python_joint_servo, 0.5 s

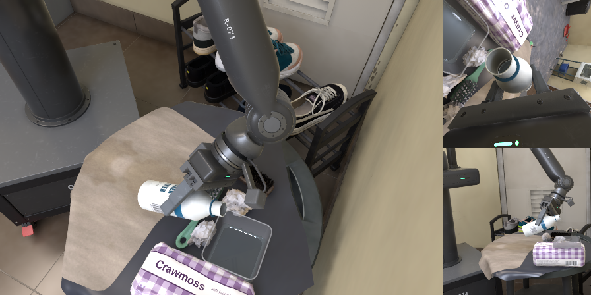R joints -47 79 -14 69 -28 62 -140, 602 257 579, 12 -71 -69, 29 -64 71, 52. Camera 892 230 1151, -55 19 -81, 32 95 1
arm.servo_j([-0.817, 1.383, -0.248, 1.201, -0.485, 1.084, -2.436])
arm.gripper.move(0.052)

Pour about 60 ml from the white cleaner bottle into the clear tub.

arm.servo_j([-0.811, 1.401, -0.245, 1.163, -0.493, 1.112, -2.466])
arm.gripper.move(0.042)
